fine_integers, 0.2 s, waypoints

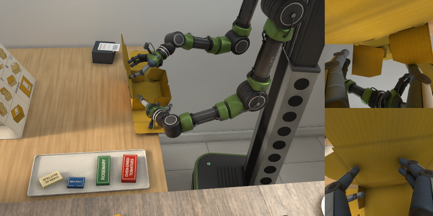R 612 29 179, 86 10 -50, 11 -99 0, 90, tips 0 -54 146, 12 53 146, -12 53 147. L 500 101 55, 6 -94 -35, 95 -6 32, 126, tips 0 76 145, 12 -73 146, -12 -74 147. Base. Camera 462 1388 1096, 0 -77 -64, -100 -4 5
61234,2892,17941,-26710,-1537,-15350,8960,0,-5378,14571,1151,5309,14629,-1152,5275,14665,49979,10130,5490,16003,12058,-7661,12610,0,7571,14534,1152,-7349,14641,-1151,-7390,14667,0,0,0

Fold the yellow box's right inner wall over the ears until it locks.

62576,2939,17900,-26701,-1536,-15324,8928,0,-5391,14576,1151,5189,14673,-1152,5314,14661,49765,10051,4601,15896,12453,-8104,11837,0,6599,14894,1151,-7407,14635,-1151,-7318,14708,11,4,-3
